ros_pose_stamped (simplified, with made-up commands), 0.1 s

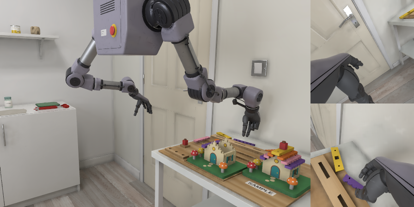R 585 -189 858, -27 0 -96, 90 35 -25, 30, tips 15 25 124, 22 70 125, 5 69 126, -11 40 65, -27 38 59. L 329 387 892, 0 1 -100, -100 0 0, 96, tips 15 12 123, 26 -105 124, 5 -106 125, -16 -106 122, -40 -102 103. Base. Camera -497 -866 1237, 58 79 -18, 81 -59 1
right_pose: {position: {x: 0.5846, y: -0.1887, z: 0.8578}, orientation: {x: -0.564, y: -0.815, z: 0.076, w: 0.112}}
right_gripper: {position: 0.0299}
right_thumb: {thumb_x: 0.0148, thumb_y: 0.0245, thumb_z: 0.1243}
right_index: {index_x: 0.0225, index_y: 0.0695, index_z: 0.1252}
right_middle: {middle_x: 0.0050, middle_y: 0.0694, middle_z: 0.1259}
right_ring: {ring_x: -0.0114, ring_y: 0.0405, ring_z: 0.0654}
right_little: {little_x: -0.0271, little_y: 0.0379, little_z: 0.0592}
left_pose: {position: {x: 0.3290, y: 0.3869, z: 0.8917}, orientation: {x: -0.707, y: 0.707, z: 0.003, w: 0.002}}
left_gripper: {position: 0.0960}
left_thumb: {thumb_x: 0.0150, thumb_y: 0.0120, thumb_z: 0.1231}
left_index: {index_x: 0.0259, index_y: -0.1054, index_z: 0.1244}
left_middle: {middle_x: 0.0050, middle_y: -0.1062, middle_z: 0.1253}
left_ring: {ring_x: -0.0161, ring_y: -0.1063, ring_z: 0.1217}
left_little: {little_x: -0.0397, little_y: -0.1020, little_z: 0.1032}
base: {forward: 0.0000, left: 0.0000, turn_left: 0.000}

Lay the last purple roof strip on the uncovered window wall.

right_pose: {position: {x: 0.5836, y: -0.1890, z: 0.8528}, orientation: {x: -0.563, y: -0.815, z: 0.076, w: 0.112}}
right_thumb: {thumb_x: 0.0145, thumb_y: 0.0246, thumb_z: 0.1243}
right_index: {index_x: 0.0222, index_y: 0.0692, index_z: 0.1253}
right_ring: {ring_x: -0.0116, ring_y: 0.0406, ring_z: 0.0647}
right_little: {little_x: -0.0272, little_y: 0.0377, little_z: 0.0589}
left_pose: {position: {x: 0.3287, y: 0.3866, z: 0.8916}, orientation: {x: -0.707, y: 0.707, z: 0.003, w: 0.002}}
base: {forward: -0.0001, left: 0.0000, turn_left: 0.000}
